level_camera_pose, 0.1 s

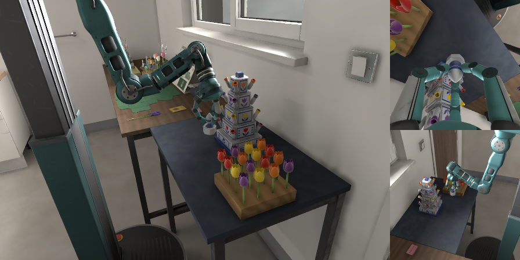R 28 411 875, -2 100 9, -53 -8 84, 26, tips 0 -21 152, 19 11 152, -18 10 152. Base. Camera 608, -3 46 89, 100 7 0
R507603469498600509447492584026t500500500i500500500m500500500 B500500500

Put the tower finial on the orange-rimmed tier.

R510590474498599510434491575011t500506497i492495496m508495496
